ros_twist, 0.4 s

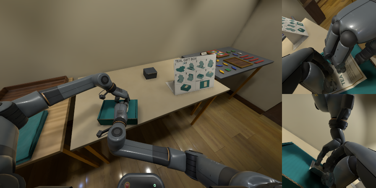R 478 122 892, 62 2 -79, 79 2 62, 16, tips 17 29 123, 25 61 124, 6 62 124, -14 61 122. L 538 128 876, -1 12 -99, -20 97 12, 20, tips 17 -28 124, 25 -63 124, 6 -65 124, -14 -66 121. Base. Head 0 45. Camera 127 -1 1380, 71 0 -71, 0 -100 0

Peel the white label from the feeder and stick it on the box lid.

right_twist: {linear: {x: -0.028, y: -0.001, z: -0.007}, angular: {x: -0.02, y: 0.60, z: 0.00}}
right_gripper: {position: 0.023}
right_thumb: {thumb_x: -0.002, thumb_y: -0.003, thumb_z: 0.003}
right_index: {index_x: 0.000, index_y: 0.000, index_z: 0.000}
right_middle: {middle_x: 0.000, middle_y: 0.000, middle_z: 0.000}
right_ring: {ring_x: 0.000, ring_y: 0.000, ring_z: 0.000}
left_twist: {linear: {x: 0.000, y: 0.000, z: 0.000}, angular: {x: 0.00, y: 0.00, z: 0.00}}
left_gripper: {position: 0.031}
left_thumb: {thumb_x: 0.000, thumb_y: 0.000, thumb_z: 0.000}
left_index: {index_x: 0.000, index_y: -0.006, index_z: 0.001}
left_middle: {middle_x: 0.000, middle_y: -0.002, middle_z: 0.001}
left_ring: {ring_x: 0.000, ring_y: 0.000, ring_z: 0.000}
cmd_vel: {linear: {x: 0.000, y: 0.000}, angular: {z: 0.000}}
head: {pan: 0.00, tilt: 0.00}
